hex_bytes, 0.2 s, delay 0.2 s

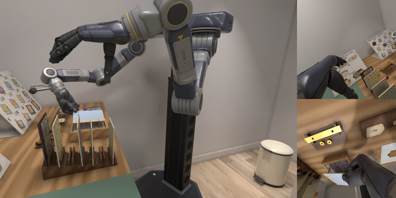R -344 270 754, 82 23 -53, -7 95 31, 0, tips 15 39 124, 17 51 125, 7 45 63, -10 42 56, -22 41 51. L -152 33 404, -46 87 17, 88 44 16, 96, tips 15 12 123, 21 -106 124, 4 -106 125, -13 -107 122, -28 -104 102. Base. Camera 371, 0 25 97, 100 -2 0

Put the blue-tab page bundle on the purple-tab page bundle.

80683E81485D81882CFFF800800800800800800800800800800800800800800800800800800800800800000800800800800800800800800800800800800800800800800800800
